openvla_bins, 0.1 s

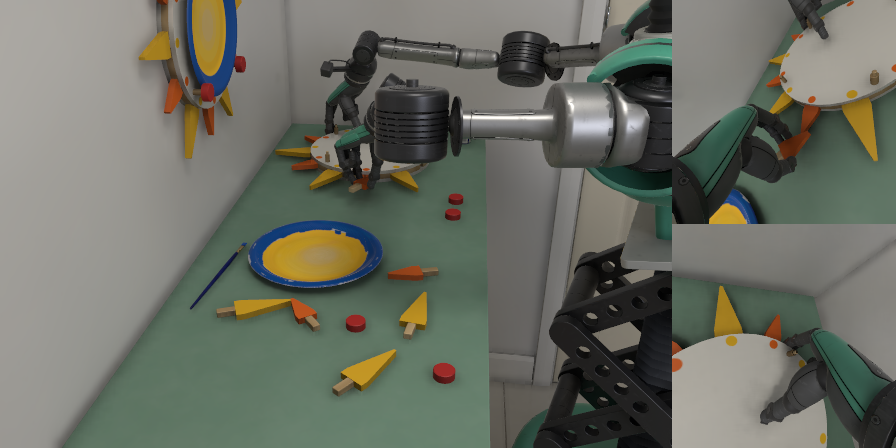R 22 -209 1640, 16 93 32, -61 -16 78, 96, tips 15 -12 123, 24 105 125, 6 107 126, -10 40 66, -21 39 60. L 54 -88 1377, 3 89 46, 69 31 -66, 24, tips 15 -28 124, 24 -66 125, 7 -68 125, -10 -41 57, -22 -41 52. Base. Camera 603, -3 -89 -46

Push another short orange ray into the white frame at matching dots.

128 128 128 128 128 128 255 128 128 128 128 128 128 128 128 128 128 128 128 128 128 128 135 126 131 130 141 136 25 128 128 128 128 128 128 128 128 128 128 128 128 128 128 128 128 128 128
